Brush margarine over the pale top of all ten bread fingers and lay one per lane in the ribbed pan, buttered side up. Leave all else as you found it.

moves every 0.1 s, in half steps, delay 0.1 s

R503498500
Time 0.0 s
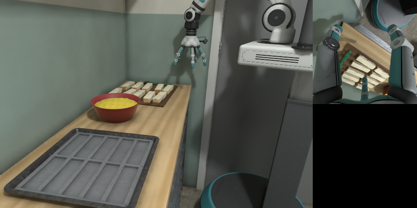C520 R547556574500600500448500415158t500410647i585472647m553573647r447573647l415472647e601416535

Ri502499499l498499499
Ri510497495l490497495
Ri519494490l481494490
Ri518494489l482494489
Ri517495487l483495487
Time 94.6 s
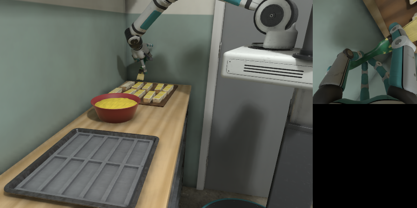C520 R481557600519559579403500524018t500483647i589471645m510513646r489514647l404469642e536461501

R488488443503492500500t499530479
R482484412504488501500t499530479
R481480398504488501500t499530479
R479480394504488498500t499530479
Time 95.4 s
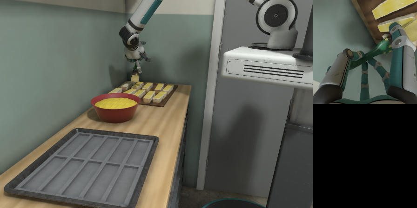C520 R472550561505554584400499506018t500483647i589471645m510513646r489514647l404469642e535443480

R478482395504488501500t499530478
R478482395504486498500t499530479m501480491
R479480397504486498500t499530479
R479480397504486501500t499530479
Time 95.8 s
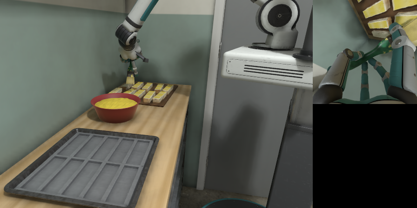C520 R467546538496551586400500495018t500483647i589471645m510513647r489514647l404469642e535438467

R479480397504486501500t499530479
R479482397503486500500t499530479
R479484397503486500500t499530479
R482488397503486500500t499530479
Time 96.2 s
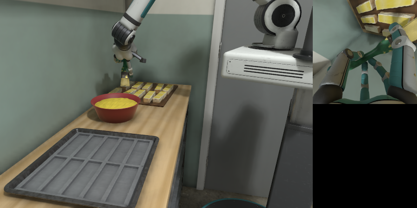C520 R461542512485548586401500483018t500483647i589471645m510513647r489514647l404469642e536435456

R484492395503486500500t499530479
R484496395503486500500t499530479
R486500395502484501500t499530479
R489502404502486501500
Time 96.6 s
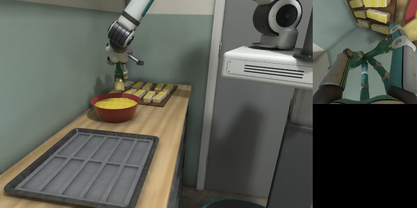C520 R458542491477546585404500473018t500483647i589471645m510513647r489514647l404469642e537434445

R492502425500490500500
R496502455500492500500
R500500482
hold
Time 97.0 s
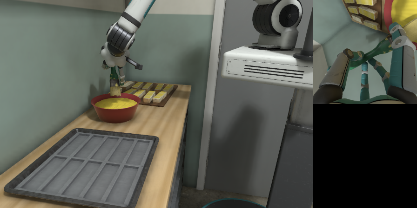C520 R456543480471546584405500468018t500483647i589471645m510513647r489514647l404469642e537435439

hold
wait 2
R503498503
R505498504
hold
